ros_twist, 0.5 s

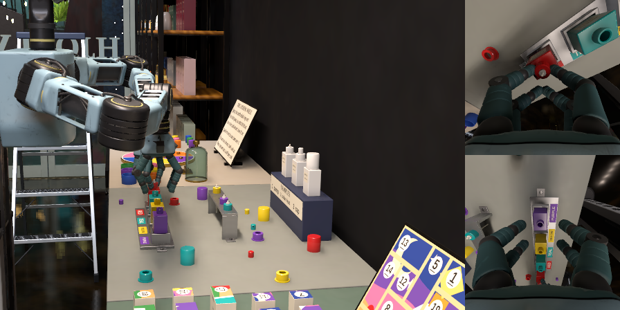R 331 -149 150, 0 0 -100, -100 -2 0, 48, tips 19 -32 131, 19 32 131, -19 32 131, -19 -32 131. L 321 123 95, 0 2 -100, -55 -84 -2, 17, tips 19 17 131, 19 -17 131, -19 -6 128, -19 6 128. Base. Camera 238 -1669 523, 18 97 -19, 98 -18 2

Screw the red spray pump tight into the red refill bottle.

right_twist: {linear: {x: 0.000, y: 0.001, z: 0.000}, angular: {x: 0.00, y: 0.00, z: 0.00}}
right_gripper: {position: 0.048}
right_thumb: {thumb_x: 0.000, thumb_y: 0.000, thumb_z: 0.000}
right_index: {index_x: 0.000, index_y: 0.000, index_z: 0.000}
right_middle: {middle_x: 0.000, middle_y: 0.000, middle_z: 0.000}
right_ring: {ring_x: 0.000, ring_y: 0.000, ring_z: 0.000}
left_twist: {linear: {x: 0.036, y: 0.011, z: -0.001}, angular: {x: 0.01, y: 0.01, z: -2.16}}
left_gripper: {position: 0.003}
left_thumb: {thumb_x: 0.000, thumb_y: 0.000, thumb_z: 0.000}
left_index: {index_x: 0.000, index_y: 0.000, index_z: 0.000}
left_middle: {middle_x: 0.000, middle_y: 0.000, middle_z: 0.000}
left_ring: {ring_x: 0.000, ring_y: 0.000, ring_z: 0.000}
cmd_vel: {linear: {x: 0.000, y: 0.000}, angular: {z: 0.000}}
